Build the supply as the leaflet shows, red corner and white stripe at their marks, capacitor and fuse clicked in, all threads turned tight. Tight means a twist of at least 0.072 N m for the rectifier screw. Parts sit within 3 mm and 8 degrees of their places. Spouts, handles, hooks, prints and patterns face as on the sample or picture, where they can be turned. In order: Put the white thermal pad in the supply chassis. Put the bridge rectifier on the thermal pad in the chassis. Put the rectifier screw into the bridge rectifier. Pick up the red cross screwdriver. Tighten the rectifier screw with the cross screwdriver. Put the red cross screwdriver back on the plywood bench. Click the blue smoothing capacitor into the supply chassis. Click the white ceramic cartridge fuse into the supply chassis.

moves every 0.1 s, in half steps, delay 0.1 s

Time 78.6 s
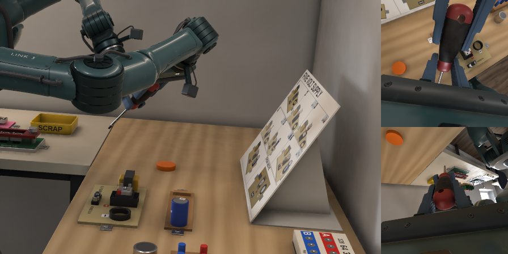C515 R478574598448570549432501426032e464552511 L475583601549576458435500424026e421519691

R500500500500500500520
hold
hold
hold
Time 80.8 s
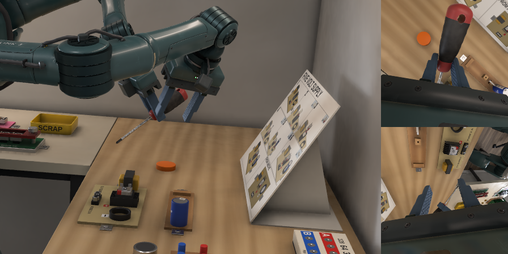C515 R496577564467589531410480461052e461542495 L487590610545586525549500413026e444516662

R522552443469540488500e488494468 L516516512491414507500
R519560450472540486500e490498472 L517516510489414507500
R516568460474540484500e491502479 L519516509490414503500
R512574469474540482500e494510487 L519516507490414501500
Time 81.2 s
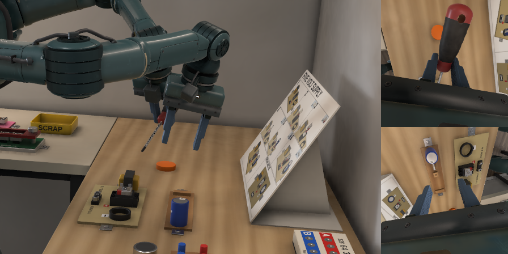C515 R502590549485598515401485498052e459542487 L492594613512591540595501469026e450521654

R511570481478536483500 L520514505490414501500e513532482
R505562493486528486500 L520514503490414499500e512522484
R500554498493516491500 L520518503491414495500
R500540500 L520520503491414493500
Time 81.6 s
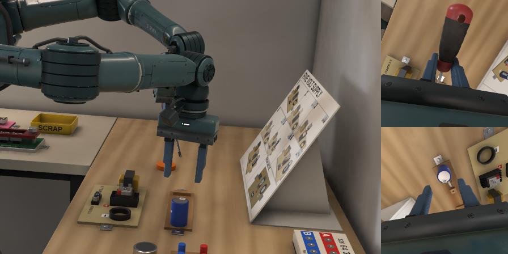C515 R504605545499600501403498526052e458544485 L496598614487594533594501534026e452529649

R500520500 L524518501491412493500
R500508500 L524518501493414491500
R500502500 L524518501495416491500
L524518501497414490500
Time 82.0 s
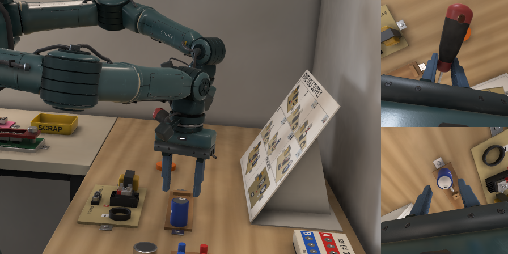C515 R504611545500600501404500528052e458546486 L500602615477596516560501580026e453534650

L526520502499412490500
L526522502499414490500
L526524502502414488500
L524524503506414489500e494494513
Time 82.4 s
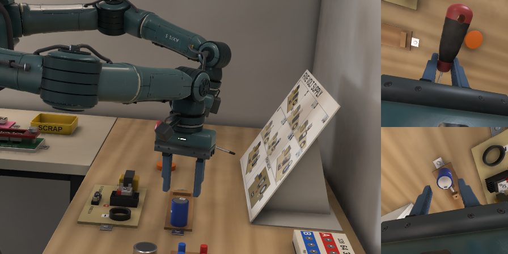C515 R504611545500600501404500528052e458546486 L505606615479598499499500600026e453538653

L523522505505412491500e497494510
L523522505507412491500
L520528505509414493500
L518528504511414495500
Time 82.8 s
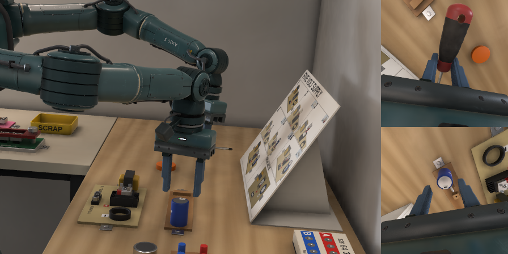C515 R504611545500600501404500528052e458546486 L511612616492599492431500573026e452538655

L513530506511414495500
L511530506510416497500
L507530505508432499500
L504530503506456499500
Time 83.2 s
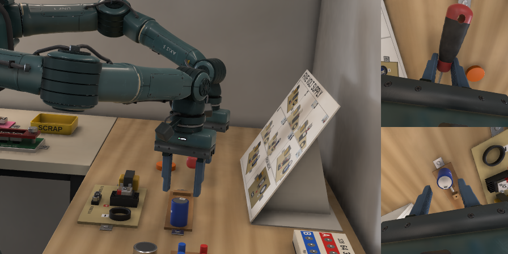C515 R504611545500600501404500528052e458546486 L515619617499600497401500517026e453538653

L502530502504476501500
L502528500
L500522500
hold
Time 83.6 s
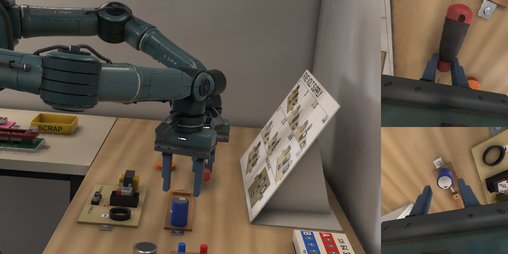C515 R504611545500600501404500528052e458546486 L515625618499600500400499495026e454542650

hold
hold
hold
R500522500498500500494 L500506500500500498500
R498542500498500500493 L500512498
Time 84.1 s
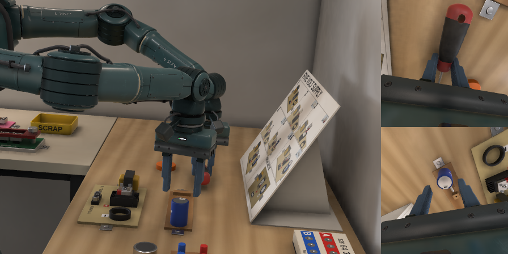C515 R504611545500600501404500528052e458546486 L515626618499600500400499495026e454543650

R498548502 L500516500
R500540502 L500514500
R500528500 L500510500
R498516500
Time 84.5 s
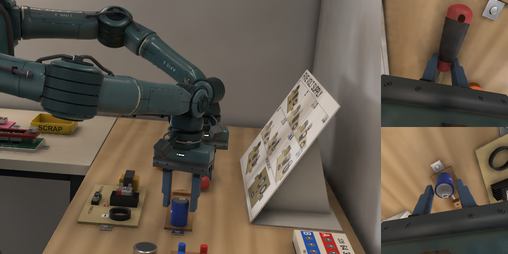C515 R504619545500600500404500528045e458551487 L515629618500600500400500495026e454544649

R500508500 L500504500
hold
hold
R500500500500500500460 L500504500500498500518
